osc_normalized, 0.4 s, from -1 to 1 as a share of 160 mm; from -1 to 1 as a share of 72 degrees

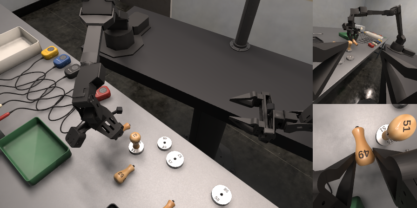R 469 -171 61, -28 15 -95, 27 96 7, 33. L 284 129 176, 35 -94 0, -94 -35 1, 66. Camera 796 194 756, -54 -35 -76, -53 85 -1

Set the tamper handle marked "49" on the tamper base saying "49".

[-0.079, 0.152, 0.294, -0.016, -0.307, 0.038, 0.30, 0.000, 0.000, 0.000, 0.000, 0.000, 0.000, -0.99]
